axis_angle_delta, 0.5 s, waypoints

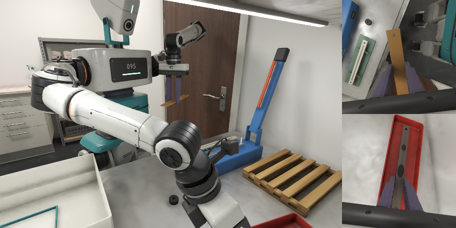R 720 -250 38, 38 24 -89, 81 -56 19, 22. L 289 121 207, 0 0 -100, -99 -17 0, 31. Base. Camera 759 -511 398, -58 75 -31, 79 61 -1

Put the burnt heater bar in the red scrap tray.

right position: 0.0 0.0 -1.5; rotation: -0.28 -0.89 -0.36 0.2; gripper: 1.3
left position: 0.0 0.0 0.0; gripper: 2.2
base: 0.0 0.0 0.0
